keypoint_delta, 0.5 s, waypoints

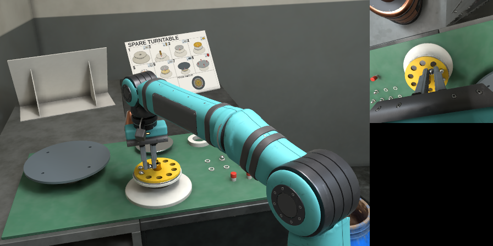R -130 579 1032, 1 100 0, -98 1 -19, 14. Camera 701, -2 41 91, 100 5 0

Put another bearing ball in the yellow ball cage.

R494527495486501498512501503
